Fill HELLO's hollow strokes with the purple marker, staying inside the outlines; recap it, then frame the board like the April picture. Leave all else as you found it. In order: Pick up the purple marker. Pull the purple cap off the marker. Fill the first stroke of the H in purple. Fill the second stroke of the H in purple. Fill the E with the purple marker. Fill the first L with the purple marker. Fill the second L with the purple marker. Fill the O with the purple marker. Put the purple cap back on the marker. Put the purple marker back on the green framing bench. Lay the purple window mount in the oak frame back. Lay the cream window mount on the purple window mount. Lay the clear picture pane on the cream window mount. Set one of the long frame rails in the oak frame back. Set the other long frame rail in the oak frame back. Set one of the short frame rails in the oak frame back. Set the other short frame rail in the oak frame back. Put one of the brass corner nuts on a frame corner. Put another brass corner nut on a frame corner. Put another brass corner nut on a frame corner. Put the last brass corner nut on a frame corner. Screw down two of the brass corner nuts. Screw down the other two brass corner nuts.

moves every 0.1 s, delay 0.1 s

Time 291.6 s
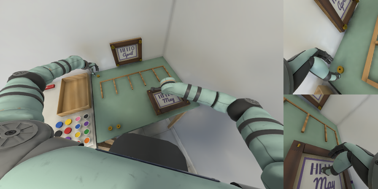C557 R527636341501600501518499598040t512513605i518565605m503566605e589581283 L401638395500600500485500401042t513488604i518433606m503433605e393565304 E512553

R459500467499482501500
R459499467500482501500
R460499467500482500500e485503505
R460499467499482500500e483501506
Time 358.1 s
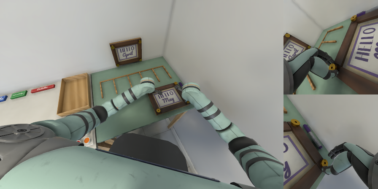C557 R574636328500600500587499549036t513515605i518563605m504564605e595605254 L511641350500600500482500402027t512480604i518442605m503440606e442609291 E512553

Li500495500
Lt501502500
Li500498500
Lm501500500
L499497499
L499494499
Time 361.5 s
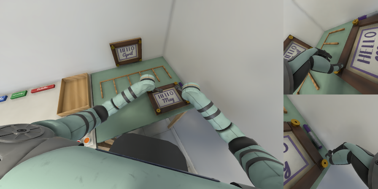C557 R574636328500600500587499549000t529555586i517535554m505533554e595605254 L511636350500600500482500402041t558450590i521396595m503398604e443609292 E512553

Lt496454466i502480486m500469484
Lt488472480i501492493m500486490
Lt491489492i500503503m500497498
Lt499504505i498537515m500521512
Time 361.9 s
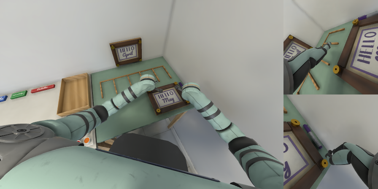C557 R574636328500600500587499549000t529555586i517535554m505533554e595605254 L511636350500600500482500402022t550415563i522384586m503377591e443609292 E512553

Lt497515514i496573500m501567509
Lt488523519i496572469m501586476
Lt481523516i498542455m501564453
Lt483517510i499513469
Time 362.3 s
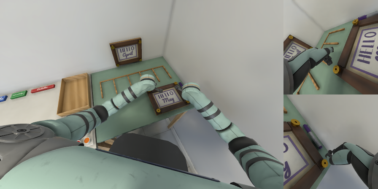C557 R574636328500600500587499549000t529555586i517535554m505533554e595605254 L511636350500600500482500402000t536438583i518464562m504466568e443609292 E512553

Lt490508504i500502489
Lt496504501i500500495m500500494
Lt498503500m500499495
R499496500501501503500 L501496493497500499500e500499502
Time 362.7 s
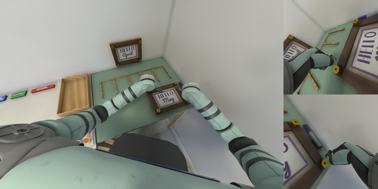C557 R574636328500600500587499549000t529555586i517535554m505533554e595605254 L511636350500600500482500402000t530444585i518465554m505467557e443609292 E512553

R497491500502503509500 L504492482492501497500e499498503
R496491501502504513500 L507491473489502496500e500499502
R496495501503505515500 L508494468486502495500e500499501
R496498501503505515500 L509498466484502495500e500500500
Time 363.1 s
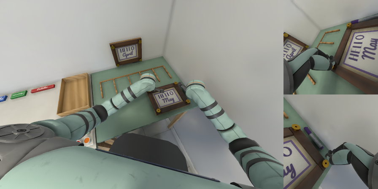C557 R572634329480598505589516543000t529555586i517535554m505533554e595605253 L515634338507598482479483404000t529446586i518464554m505466554e442609292 E512553

R495498501503505515500 L509499466484502495500e498498502
R495499501503505515500 L509500466484502495500e498499501
R495499502503505516500 L509499466484502495500e502503496
R495499502503505516500 L509499465484502494500e501503496
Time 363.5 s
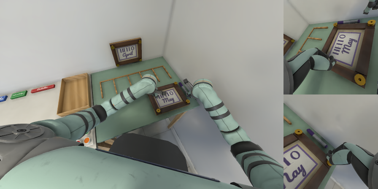C557 R570634330458590511586535538000t529555586i517535554m505533554e596606250 L519634322513590459474463411000t529446586i518464554m505466554e442609291 E512553

R496500501503505515500 L509500465484502494500e497500500
R495500501503505515500 L509500466484502495500e498501499
R495500501503505516500 L509500466484501495500
R495502501503505514500 L508503470486501495500
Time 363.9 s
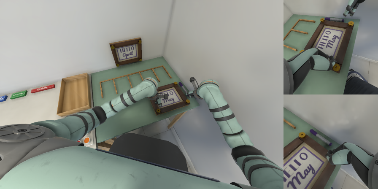C557 R567634331440577519578553533000t529555586i517535554m505533554e596608246 L524634307518577439469446422000t529446586i518464554m505466554e442610289 E512553

R496507500502504511500 L505507477490502496500e496501498
R497508500501503508500 L503508485493501498500e494498502
R498506500501502505500 L501506492496500499500e497500500
R499503499 L500503495498500499500
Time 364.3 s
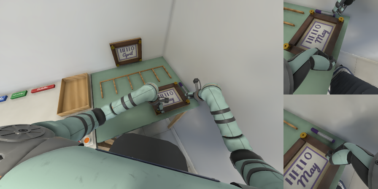C557 R566637332432570523573561531000t529555586i517535554m505533554e595610243 L525637301520571432466440427000t529446586i518464554m505466554e440611288 E512553

R499500499 L500500497499500499500
hold
hold
L499499500
R499501499 L499502500
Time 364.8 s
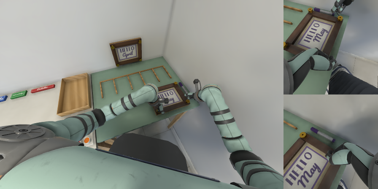C557 R566637332432570523573560531000t529555586i517535554m505533554e595610243 L525637301520570432466440428000t529446586i518464554m505466554e440611288 E512553

R500505499 L500506499
R500508498 L500508498
R500507498 L500508499
R502504499 L497505499
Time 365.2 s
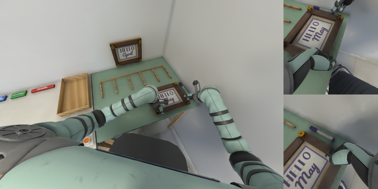C557 R566640331433570523573560532000t529555586i517535554m504533554e594611242 L526641301520570432466440428000t529446586i518464554m505467553e440612287 E512553

R507503500m500501500 L491503498
R510502497 L489503501m500499501
R509502491m500502501 L490503507
R504502487 L495502511
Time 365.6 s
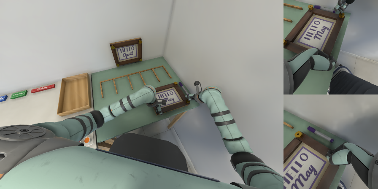C557 R570641330433570523574560532000t529555586i517535554m504533551e596610240 L523641302520571432465441427000t529446586i518464554m504467552e438612287 E512553

R497502486 L502502512
R490502490500500501500m501501502 L509501509499500500500m501498503
R486502496m501501503 L514501503
R487502503 L513501496m500497504e507495507
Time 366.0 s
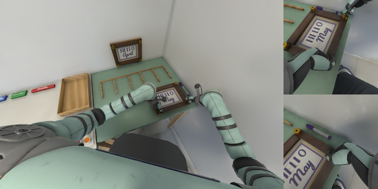C557 R567641327433571523574560532000t529555586i517535554m504533552e595611238 L526641306520571432466440427000t529446586i518464554m505467551e442611290 E512553

R490502509m501501503 L509501489m500497505e501496506
R495502512m500501503 L503502486e498500499
R502502513m500502504 L496502485m499498504
R508502509 L490503488m499498504
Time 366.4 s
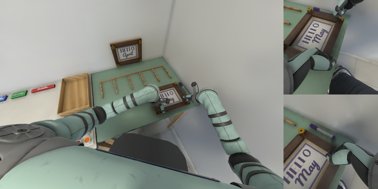C557 R565641332433571523574560532000t529555586i517535554m505533552e594611243 L527641302520571433466441427000t529446586i518464554m505466553e441610291 E512553

R513502502 L487504495
R514502495 L487504502
R510502489m499502504 L489503509m501499503
R503502486m499503505 L495503513
